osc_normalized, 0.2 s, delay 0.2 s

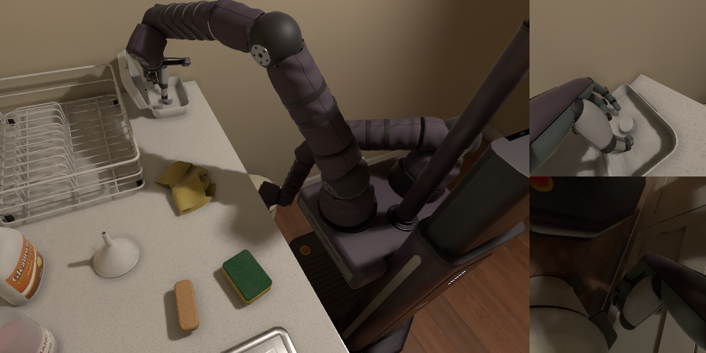R 374 271 345, 48 16 -86, -85 31 -42, 0, tips 22 47 89, 15 43 141, 6 35 80, -9 32 70, -23 31 62. L 598 501 952, 7 -2 -100, -97 25 -7, 33, tips 15 -7 140, 15 -76 141, 7 -35 80, -8 -32 70, -22 -32 63. Camera -298 639 1570, 56 -34 -75, -43 -90 9

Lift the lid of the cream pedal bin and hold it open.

[0.061, -0.003, 0.004, 0.000, 0.000, 0.000, 1.00, 0.000, 0.000, 0.000, 0.000, 0.000, 0.000, 0.000, 0.000, 0.000, 0.000, 0.000, 0.000, 0.000, 0.000, 0.000, 0.000, 0.005, -0.003, 0.000, 0.000, 0.000, 0.42, 0.000, 0.000, 0.000, 0.000, 0.000, 0.000, 0.000, 0.000, 0.000, 0.000, 0.000, 0.000, 0.000, 0.000, 0.000]
